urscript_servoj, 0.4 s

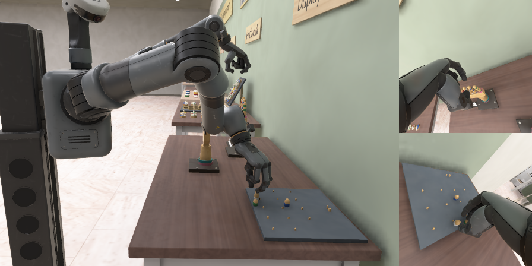R joints 105 64 -118 120 73 -83 146, 547 -240 801, 0 1 -100, 36 -93 -1, 19, tips 16 29 124, 25 65 124, 6 64 125, -13 41 67. L joints 98 65 -61 70 -98 85 -152, 658 196 1123, 0 0 -100, -100 -3 0, 14, tips 17 -25 107, 26 -68 110, 6 -44 75, -13 -40 67. Torso joints 510. Base. Camera 130 -974 1156, 29 93 -23, 96 -29 3
servoj([1.8287, 1.1186, -2.0662, 2.0985, 1.2658, -1.4435, 2.5467]) # right
rq_move(205) # right
set_thumb([0.016, 0.029, 0.124]) # right
set_index([0.025, 0.065, 0.124]) # right
set_middle([0.006, 0.064, 0.125]) # right
set_ring([-0.013, 0.041, 0.067]) # right
servoj([1.7128, 1.1352, -1.0694, 1.2185, -1.7141, 1.4778, -2.6443]) # left
rq_move(217) # left
set_thumb([0.017, -0.025, 0.107]) # left
set_index([0.026, -0.068, 0.110]) # left
set_middle([0.006, -0.044, 0.075]) # left
set_ring([-0.013, -0.040, 0.067]) # left
set_torso([0.510])
set_base([0.000, 0.000, 0.0000])

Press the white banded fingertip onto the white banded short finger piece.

servoj([1.7924, 1.0796, -2.0668, 2.0621, 1.2468, -1.4258, 2.5624]) # right
rq_move(215) # right
set_thumb([0.016, 0.034, 0.124]) # right
set_index([0.025, 0.064, 0.125]) # right
set_middle([0.006, 0.061, 0.125]) # right
set_ring([-0.013, 0.040, 0.067]) # right
servoj([1.7130, 1.1356, -1.0692, 1.2199, -1.7142, 1.4780, -2.6435]) # left
set_index([0.026, -0.067, 0.109]) # left
set_ring([-0.013, -0.041, 0.066]) # left
